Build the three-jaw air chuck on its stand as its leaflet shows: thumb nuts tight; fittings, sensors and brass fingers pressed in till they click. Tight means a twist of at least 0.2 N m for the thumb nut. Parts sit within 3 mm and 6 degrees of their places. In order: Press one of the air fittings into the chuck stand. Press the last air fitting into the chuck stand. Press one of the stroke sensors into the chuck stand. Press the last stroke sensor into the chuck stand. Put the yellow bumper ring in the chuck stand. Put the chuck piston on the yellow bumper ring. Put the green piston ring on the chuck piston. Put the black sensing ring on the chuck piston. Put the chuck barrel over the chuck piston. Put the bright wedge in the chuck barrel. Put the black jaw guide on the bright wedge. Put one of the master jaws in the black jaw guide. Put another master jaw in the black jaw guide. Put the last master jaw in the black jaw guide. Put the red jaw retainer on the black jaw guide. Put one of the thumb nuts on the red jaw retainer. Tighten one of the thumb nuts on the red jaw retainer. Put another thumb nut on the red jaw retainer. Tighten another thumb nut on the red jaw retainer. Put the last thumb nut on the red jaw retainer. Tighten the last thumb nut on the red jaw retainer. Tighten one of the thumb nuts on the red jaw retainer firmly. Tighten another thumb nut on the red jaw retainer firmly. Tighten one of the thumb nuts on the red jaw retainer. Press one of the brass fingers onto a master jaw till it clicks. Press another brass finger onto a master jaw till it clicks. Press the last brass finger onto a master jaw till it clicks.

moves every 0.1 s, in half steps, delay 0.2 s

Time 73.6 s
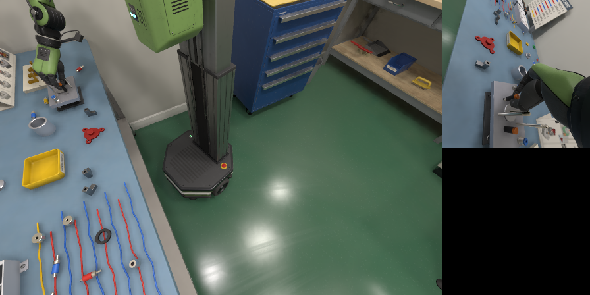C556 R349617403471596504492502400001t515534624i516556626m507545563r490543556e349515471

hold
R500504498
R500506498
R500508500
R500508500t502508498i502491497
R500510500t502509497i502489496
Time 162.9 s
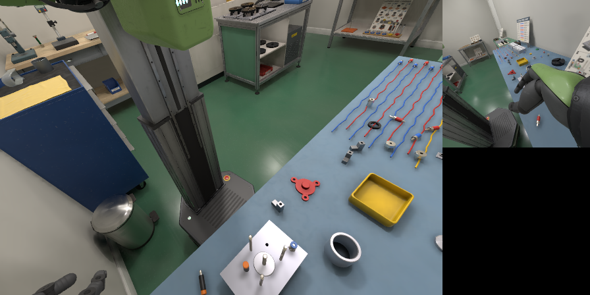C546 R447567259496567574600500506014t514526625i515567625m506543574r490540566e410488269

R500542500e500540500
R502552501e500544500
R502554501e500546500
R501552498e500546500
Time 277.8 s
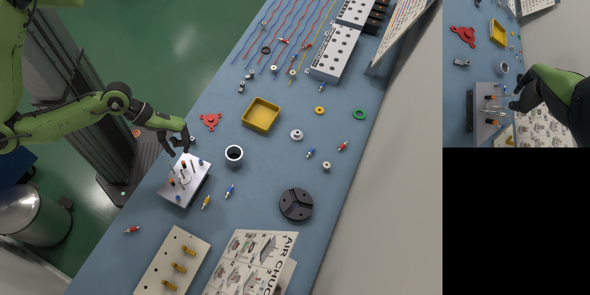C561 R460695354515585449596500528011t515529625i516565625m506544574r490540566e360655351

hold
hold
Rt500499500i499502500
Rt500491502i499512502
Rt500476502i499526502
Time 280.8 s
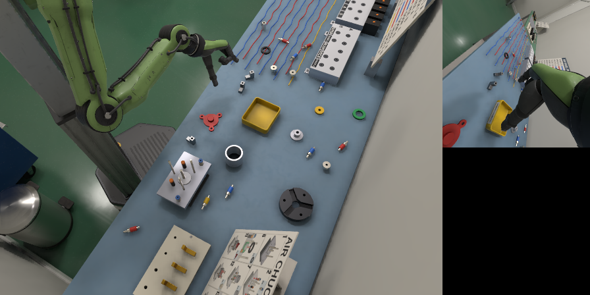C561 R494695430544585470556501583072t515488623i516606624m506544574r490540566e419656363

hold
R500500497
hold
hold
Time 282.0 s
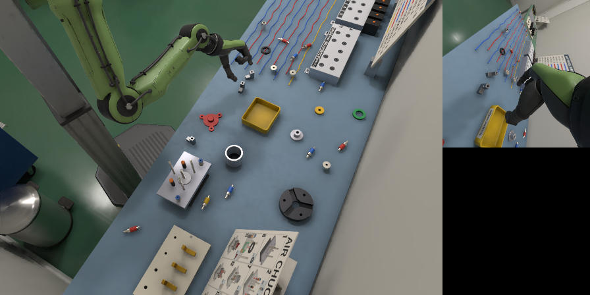C561 R510701431542584466562501578045t515507621i515590624m506544574r490540566e428658369

R600522475501522498500t501505494i501492491
R600518473503524500500
R601516471503526500500t500503499i500500499
R601512468504528501500t500501500i500499500
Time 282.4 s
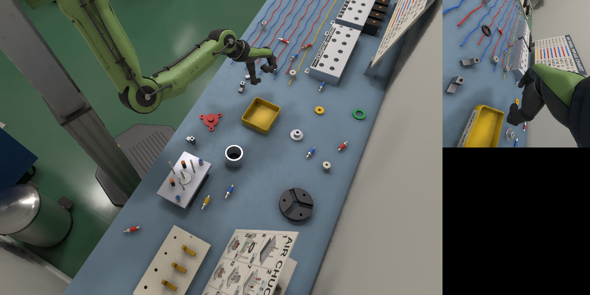C561 R530707426536584460574500567027t516518607i516576608m506544574r490540566e439660378

R601508465506528500500
R596506461507530501500i500499500
R591502462509530502500
R584498464511530502500
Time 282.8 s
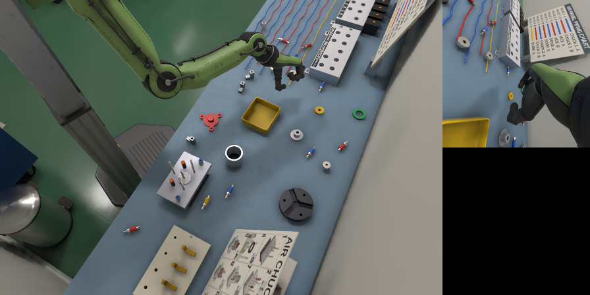C561 R553710418525587457588498547025t516519607i516574608m506544574r490540566e457658392

R574496466511530502500
R559496471512528505500
R546494477510524503500
R534492482510520503500
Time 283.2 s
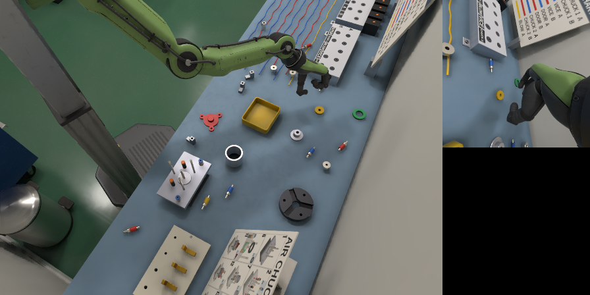C561 R568711412513591460596498527025t516519607i516574607m506544574r490540566e470650402

R523494485507516504500
R516494490506512502500
R511496494506510502500
R505496497
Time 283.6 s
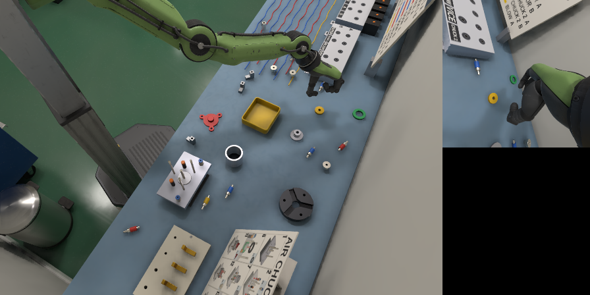C561 R574710409506593465599500515025t516519607i516574607m506544574r490540566e478643408

R501498498
hold
hold
R500504500
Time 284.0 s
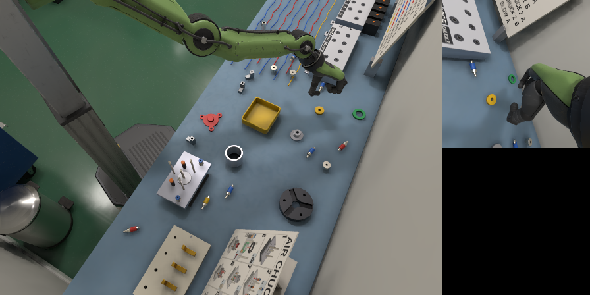C561 R574710409504594466599500512025t516519607i516574607m506544574r490540566e479642409

R500516500e500516500
R499532502e498534499
R500548500e500542503
R502552501e503540505
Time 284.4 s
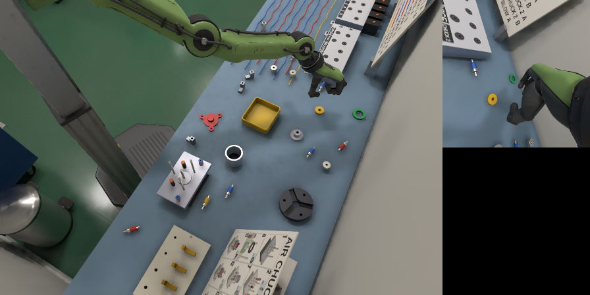C561 R574713409504594466599500513025t516519607i516574607m506544574r490540566e479645409

R502550501e502542504
R502546501e500544500
R500542500e498546499
R499530502e495548493
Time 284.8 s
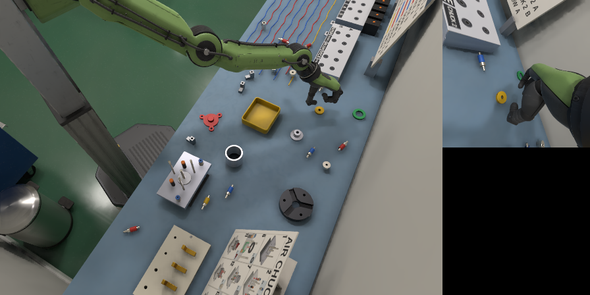C561 R574724409504594466599500513025t516519607i516574607m506544574r490540566e480654410

R500516500e495530493
R500504500e498508499
hold
hold
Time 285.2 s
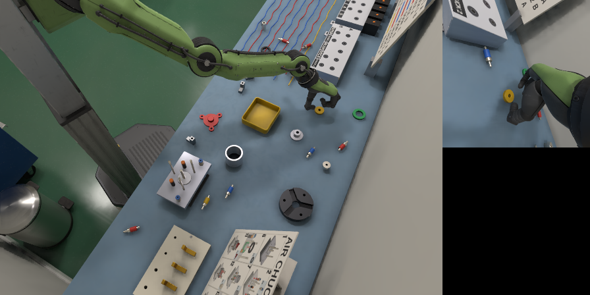C561 R575728409504594466599500512025t516519607i516574607m506544574r490540566e479661409

hold
hold
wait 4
R500510500500498500500
R500520500500496500500
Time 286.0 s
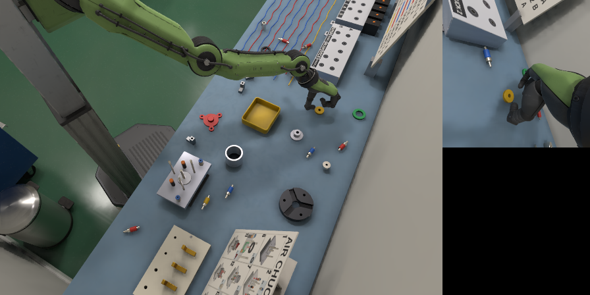C561 R574728409504594466599500513025t516519607i516574607m506544574r490540566e479660409

R502524501500496500500
R502520501500494500500
R499516502
R499512502500496500500
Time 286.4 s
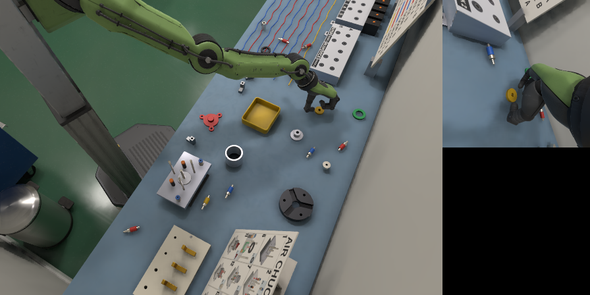C561 R575732409505594466599500515025t516519607i516574607m506544574r490540566e481658412

R499508502
hold
R500500500
hold
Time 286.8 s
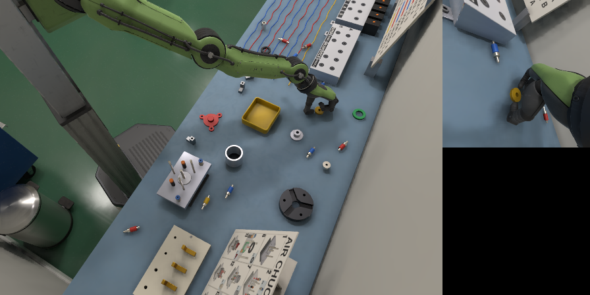C561 R575734409506594466598500518025t516519607i516574607m506544574r490540566e482657413

hold
Rt500504500i500496501
hold
Ri500495501
Ri501495500
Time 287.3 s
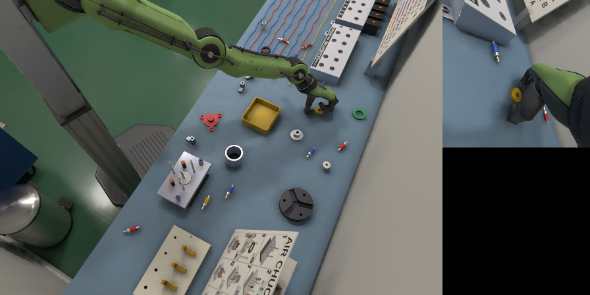C561 R575734409506594466598500518021t517522607i517572608m506544574r490540566e482657413

Ri501494500
Rt501503500i501495500
Ri501495500
Rt500501499i500499499
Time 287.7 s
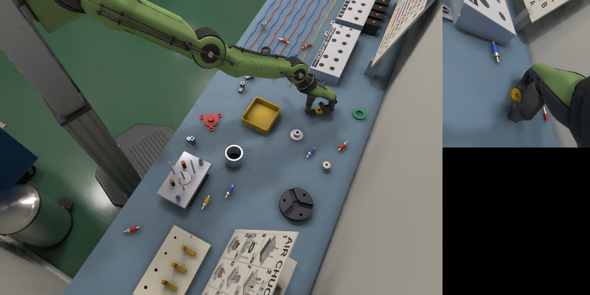C561 R575734409506594466598500518017t516523607i517567608m506544574r490540566e482657413

Rt500503498i500497498m500500497r500500497
Ri500497498
Rt500504499i500495499m500500497r500500497
Rt500501499i501496499m500500497r500500497
Rm500500497
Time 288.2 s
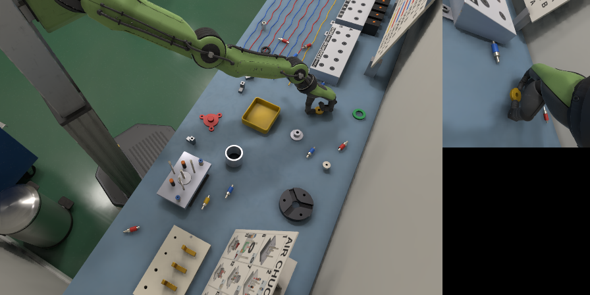C561 R575734409506594466598500518015t517525606i517567608m506544571r490540563e482657413

Rt500501500m500500497r500501498
hold
hold
R500492500e497496497
R500478500e497480497
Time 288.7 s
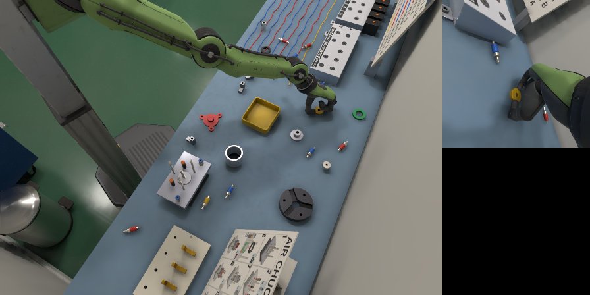C561 R575734409506594466598500518015t517525607i518566608m506544568r490541560e482657413

R500462500e495468496
R498448499e492468491
R498446499e492466491
R498450499e497462495
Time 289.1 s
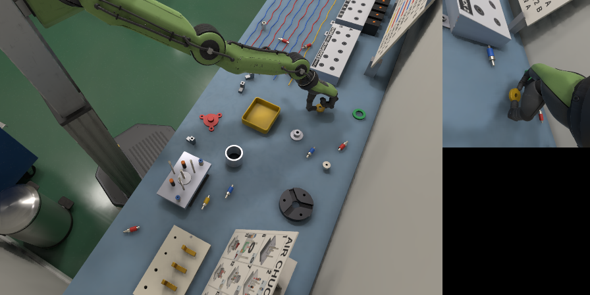C561 R575729409506594466598500518015t517525607i518566608m506544568r490541560e482653413

R500454500e498458499
R500456500e500456500
R500456500e500456500
R499456502e500456500
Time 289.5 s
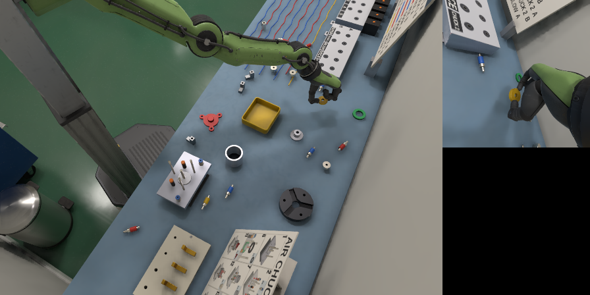C561 R575718409506594466599500517015t517525607i518566608m506544568r490541560e481645412

R499458502e502454501
R500466500e508446509
R500480500e506464508
hold
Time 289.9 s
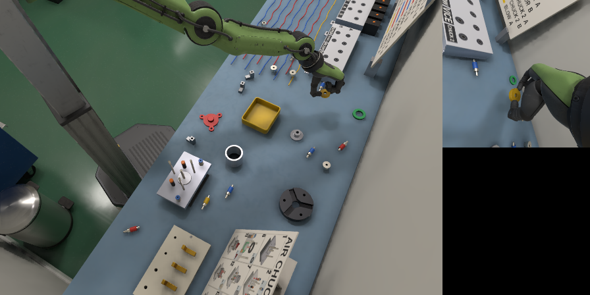C561 R575709409506594466598500517015t517525607i518566608m506544568r490541560e481635412

hold
hold
hold
R498500499t500502498i500497500
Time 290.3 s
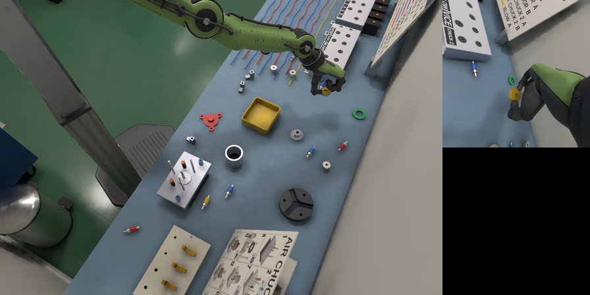C561 R574708409506594466598500518015t517525607i518566608m506544568r490541560e482631413

R495500490500502497500
R489500482498502496500
R478500476495500496500
R470498474494500495500
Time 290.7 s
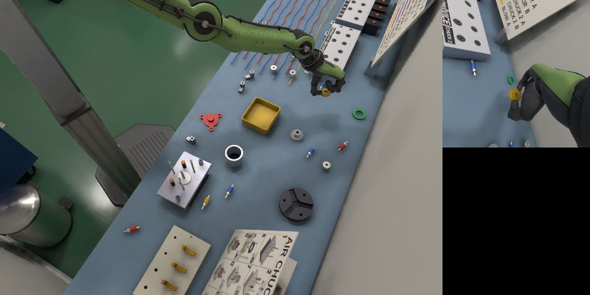C561 R574708407507594465599499517015t517525607i517566609m506544568r490541560e479634410

R460496479495500493500
R451492487497498495500
R439490495497498497500
R432488500497496497500
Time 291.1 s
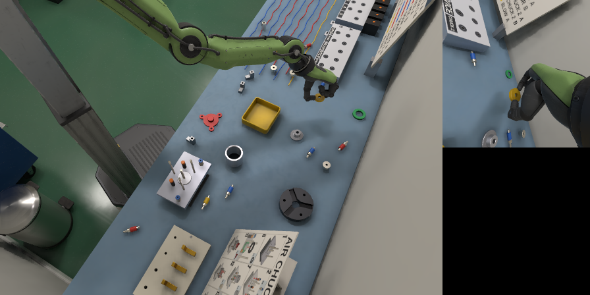C561 R567707403510592463598496517015t517525607i517566609m506544568r490541560e471641401

R421488509498494499500
R413488515500492500500t499502499i501496498
R406486520500492500500i501495498m500500499r500500499
R400484522502492501500m500501498r500501498
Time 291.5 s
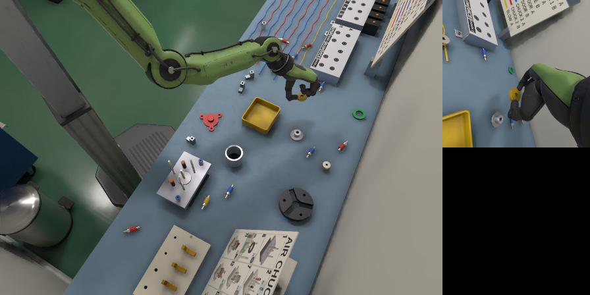C561 R552704403513591461598494521015t517525607i517566609m506544568r490541560e458646386

R397484525502492504500t500503498
R396484526503492505500m500501498r500501498
R397482525503492505500
R398482523505492507500
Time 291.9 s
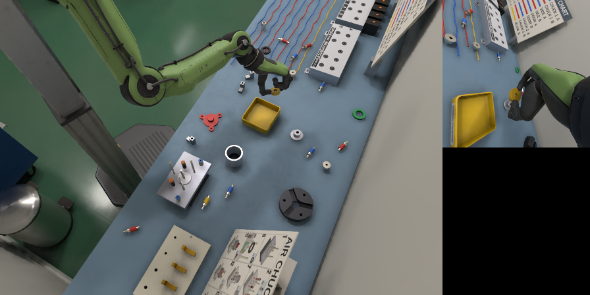C561 R531701407515592463596495527015t517525607i518566608m506545566r490542558e446646372

R407482523505492507500
R418482519505494507500
R429484515503496505500
R441488513503496505500
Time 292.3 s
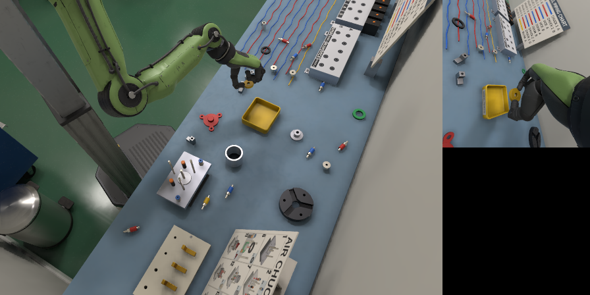C561 R508696412513594468594498533015t517525607i518566608m506545565r490543557e435640360

R464494508502498504500
Rt499502498
Rt499501499i500497499m500499501r500499501
Rm500499502r500499502
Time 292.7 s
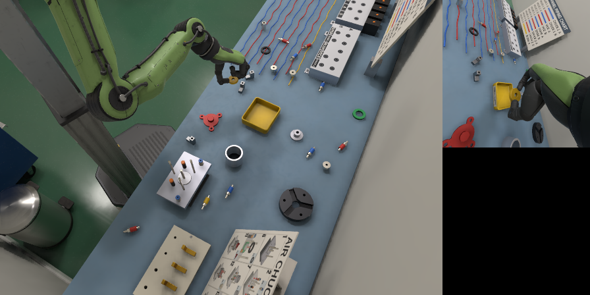C561 R500694413511594469594500535015t517525607i518566608m506545565r490543557e433639357

hold
Rm500500502r500500502
B500500498
B500500489
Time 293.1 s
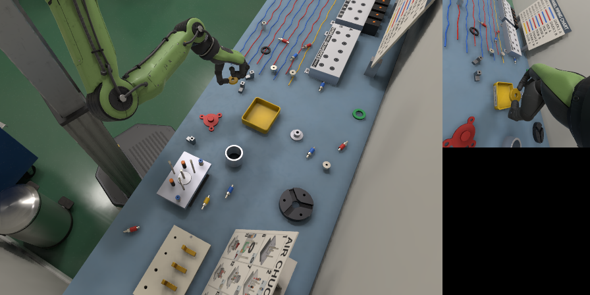C561 R500694414511595469594501535015t516525607i517566608m506544567r490542559e432639357

B500500475
R498500499 B500500460
B500500448
R498498496 B500500439
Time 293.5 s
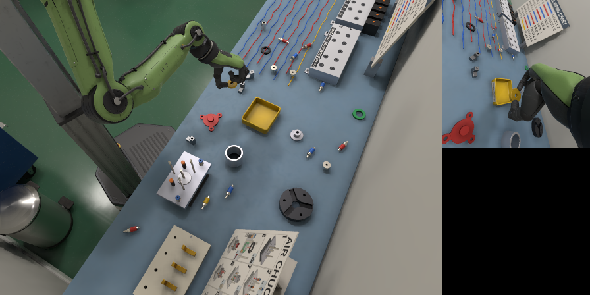C561 R498694406508594468596501528015t516525607i517566608m506544568r490542560e427639354

B500500432
B500500426
R500500500 B500500423
B500500423
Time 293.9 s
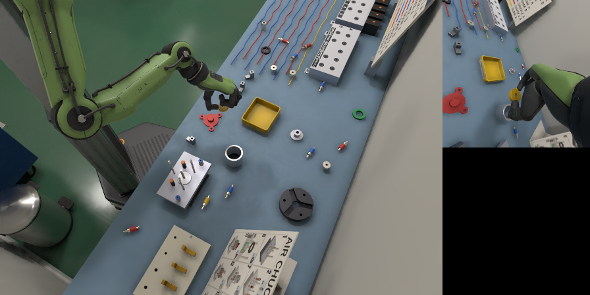C561 R489694381502594467600501509015t516525607i517566608m506544568r490542560e409639345

B500500425
B500500428
B500500435
B500500445
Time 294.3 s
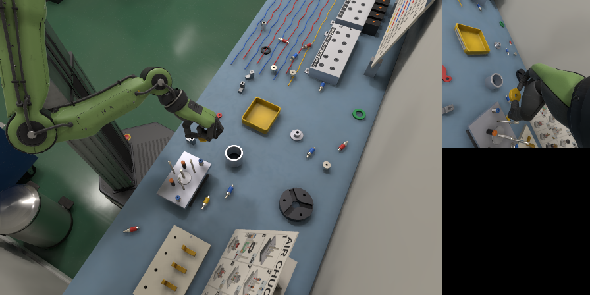C561 R475694360496595468599501489015t516525607i517566608m506544568r490542560e393638340

B500500456
B500500468
R503500503 B500500481
hold
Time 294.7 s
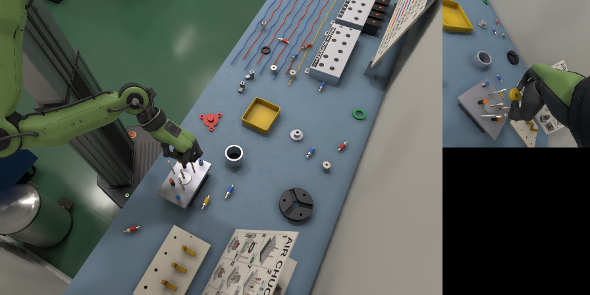C561 R462694345491595469597501474015t516525607i517566608m506544568r490542560e376638338

R503500503
hold
hold
hold
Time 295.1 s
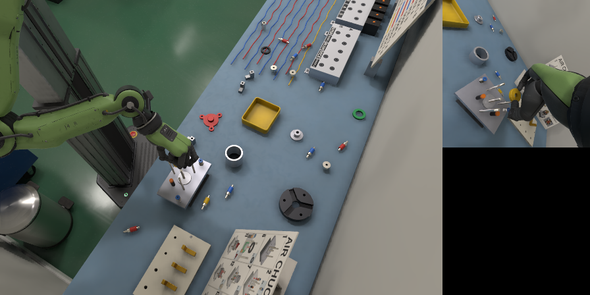C561 R460694343490595469596501472015t516525607i517566608m506544568r490542560e372639338

R500516500500492500500
R502532501500486500500
R502540501500482500500
R500540500500482500500
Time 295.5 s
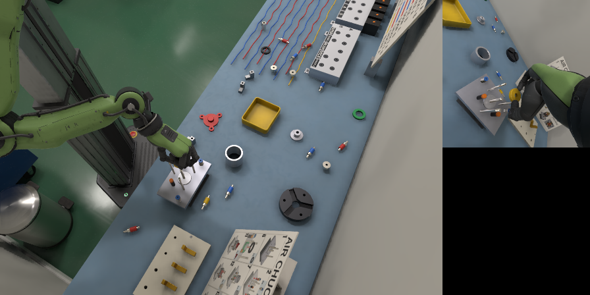C561 R461696343491595469597501476015t516525607i517566608m506544568r490542560e372639339

R497534500500484500500
R499526502500488500500
R499514502
R499504502501498498500
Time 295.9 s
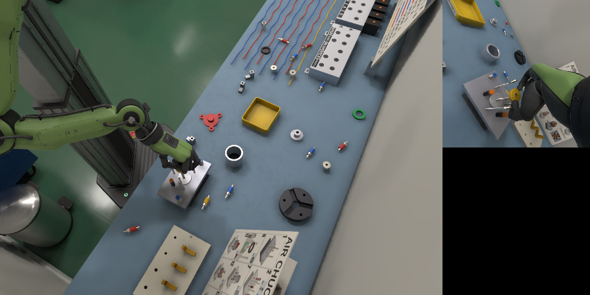C561 R461704343495594467599501488015t516525607i517566608m506544568r490542560e370641341

R500500500
hold
hold
hold
R499502502500498500500
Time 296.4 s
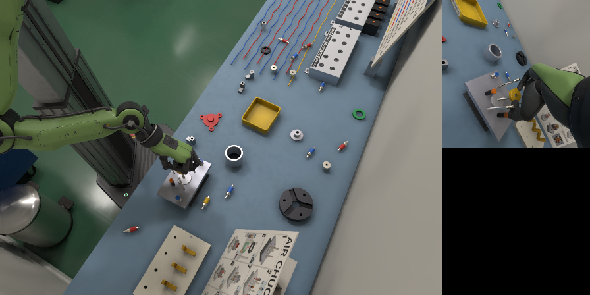C561 R461705343496595468599501489015t516525607i517566608m506544568r490542560e369641342

R497506500
R498510499500496500500
R498512499
R498510499500498500500
hold
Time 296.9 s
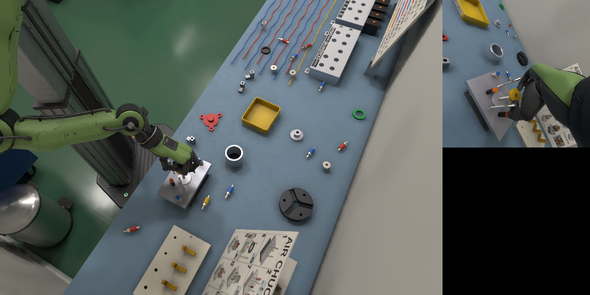C561 R460707343497595468600501491015t516525607i517566608m506544568r490542560e369641342

hold
hold
Rt500501499i500498499
Rt501500500i500499500
Rt500498500i500502500
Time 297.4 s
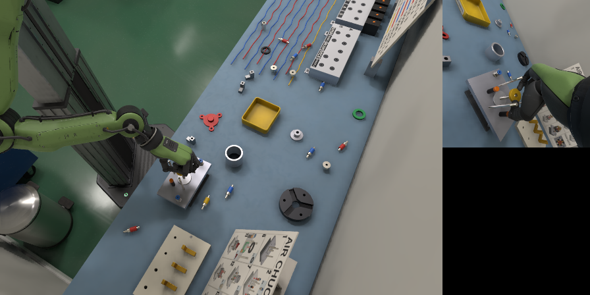C561 R460708343497595468600501492015t516525607i517566608m506544568r490542560e369641342

Rt500497500i500503500
Rt499495501i500504500
Rt499498500i499505500m500500501r500500501
Rt500499499m500500504r500499503
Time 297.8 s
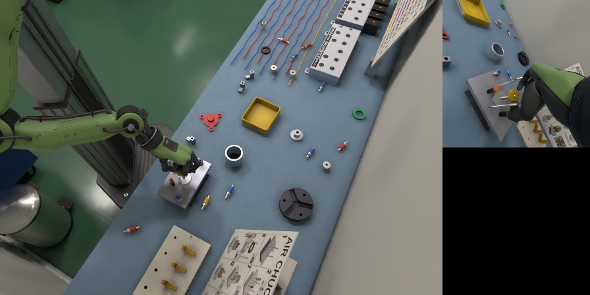C561 R460708343497595468600501492019t516523607i517568608m506544568r490542560e369641342

Rm500499505r500499504
Ri500500499r500499504
Rm500500503
Rr500500502
